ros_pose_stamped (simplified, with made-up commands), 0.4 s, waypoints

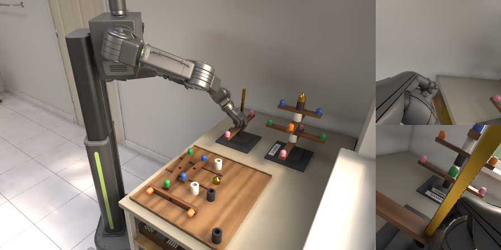R 587 -22 95, 18 22 -96, 77 -64 0, 23, tips 13 20 105, 20 55 106, 5 55 105, -8 36 47, -18 35 43. L 370 260 200, 61 -61 -51, -63 -76 16, 81, tips 13 10 103, 18 -89 104, 3 -90 105, -11 -90 102, -24 -88 86. Base. Camera 257 -1151 742, 5 87 -49, 100 -6 -1
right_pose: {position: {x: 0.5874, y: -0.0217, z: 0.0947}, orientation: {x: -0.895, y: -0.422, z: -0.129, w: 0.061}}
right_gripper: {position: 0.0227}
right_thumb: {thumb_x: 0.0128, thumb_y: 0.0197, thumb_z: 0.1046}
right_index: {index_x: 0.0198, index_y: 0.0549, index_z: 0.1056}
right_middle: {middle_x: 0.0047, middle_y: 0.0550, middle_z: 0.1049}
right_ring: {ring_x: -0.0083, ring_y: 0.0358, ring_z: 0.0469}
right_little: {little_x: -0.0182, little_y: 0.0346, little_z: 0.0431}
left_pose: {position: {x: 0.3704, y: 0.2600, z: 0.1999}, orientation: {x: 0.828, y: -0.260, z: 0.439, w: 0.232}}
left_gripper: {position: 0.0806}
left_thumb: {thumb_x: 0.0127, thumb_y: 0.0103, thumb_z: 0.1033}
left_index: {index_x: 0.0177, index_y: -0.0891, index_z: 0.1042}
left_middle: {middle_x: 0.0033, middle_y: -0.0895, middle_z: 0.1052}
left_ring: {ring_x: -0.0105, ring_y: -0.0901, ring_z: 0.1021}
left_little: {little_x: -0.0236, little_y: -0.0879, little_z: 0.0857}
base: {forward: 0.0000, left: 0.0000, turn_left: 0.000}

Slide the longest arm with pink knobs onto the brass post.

right_pose: {position: {x: 0.5870, y: -0.0218, z: 0.0851}, orientation: {x: -0.895, y: -0.422, z: -0.132, w: 0.061}}
right_gripper: {position: 0.0079}
right_thumb: {thumb_x: 0.0144, thumb_y: 0.0412, thumb_z: 0.0984}
right_index: {index_x: 0.0183, index_y: 0.0433, index_z: 0.1020}
right_middle: {middle_x: 0.0052, middle_y: 0.0459, middle_z: 0.1011}
right_ring: {ring_x: -0.0084, ring_y: 0.0359, ring_z: 0.0466}
right_little: {little_x: -0.0179, little_y: 0.0346, little_z: 0.0431}
left_pose: {position: {x: 0.3702, y: 0.2598, z: 0.1999}, orientation: {x: 0.828, y: -0.260, z: 0.439, w: 0.231}}
